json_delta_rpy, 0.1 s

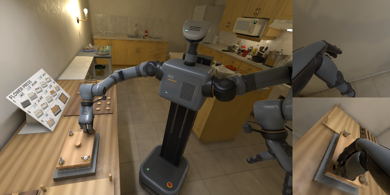R 536 -321 963, 0 0 -100, 78 62 0, 9, tips 17 34 124, 25 60 125, 6 57 125, -14 43 57. L 379 443 1116, -1 0 -100, -50 -87 1, 96, tips 17 13 122, 29 -106 123, 6 -107 125, -18 -107 121. Camera 839 223 1548, -72 -45 -53, -57 82 8

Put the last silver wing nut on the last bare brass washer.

{"right": {"position": {"x": -0.9, "y": -0.1, "z": 0.6}, "grip": 0.10, "thumb": {"thumb_x": -0.9, "thumb_y": -8.6, "thumb_z": 2.1}, "index": {"index_x": 0.0, "index_y": 6.5, "index_z": 1.8}, "middle": {"middle_x": 0.0, "middle_y": 5.9, "middle_z": 2.1}}}
